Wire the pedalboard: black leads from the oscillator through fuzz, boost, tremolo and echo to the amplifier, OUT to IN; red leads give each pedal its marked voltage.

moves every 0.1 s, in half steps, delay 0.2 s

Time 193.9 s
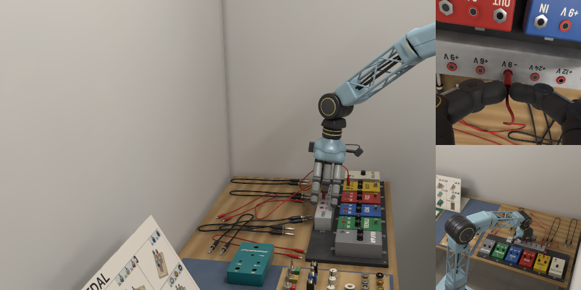C515 R578659663488599502482500402002t500486659i530594676m500511661r470594676e658528597

R500520500
R500522500
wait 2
R500512500t500520486i500502500m500469477r500502500
R500502500t500513491i500511495m500479486r500511495
R501500502t500502497i500522488m500496496r500518490
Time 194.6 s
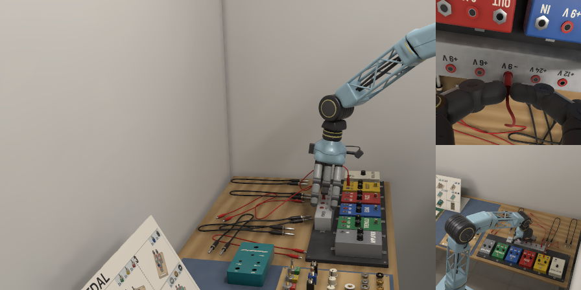C515 R578659663488599502482500402002t500486658i530594676m500511660r470594676e658528597

R501498502t500496499i500522486m500505499r500521487
R501486502i500516489m500506499r500519487
R500468500t500495500i500512490m500506500r500513490
R500450500t500498501m500503501r500508493
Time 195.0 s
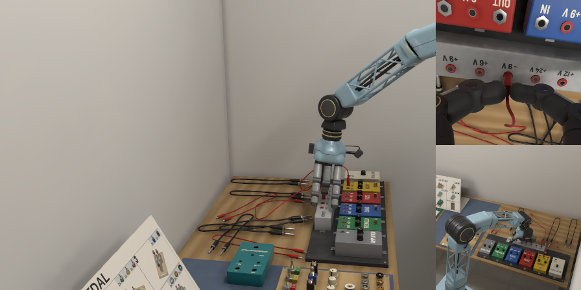C515 R578659663488599502482500402003t500485658i530613666m500512660r470611668e658528597

R496440506500502500500t500499500i500505496
R483448531498514496500m500499500r500502498
R464466560499528492500m500499500
R453496580498536490500
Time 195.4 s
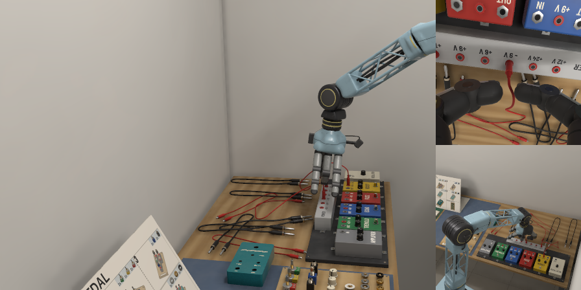C515 R578649664488599502482500402012t500481658i530625657m500517660r470624657e662526594

R451514585498538490500
R452526587498538490500
R453538580498536490500t500501500m500498500
R464562560498526494500
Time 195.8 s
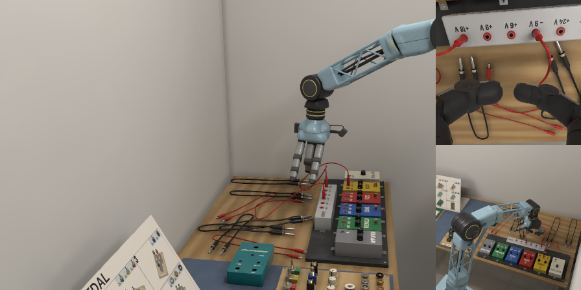C515 R569646680495600503458500409012t500481658i530625657m500516660r470625657e648533603

R479582537499516498500t500503499i500497502m500496498r500496504e445546534
R492588516t500502500i500499500m500499500r500501500
R497582503t500501500i500499500m500498499r500499501
R502564499i500502498m500500501r500501499
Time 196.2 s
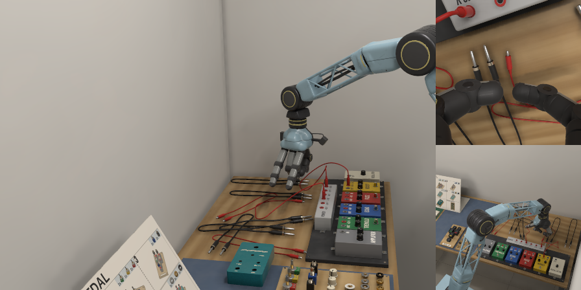C515 R561659693502600500440501420009t500482657i530624658m500514660r470624657e632545614

R502544499m500499500
R501524497500500500500t500502499i500498502m500496499r500500499
Rt500501500i500501500m500500501r500504496
Rm500501501
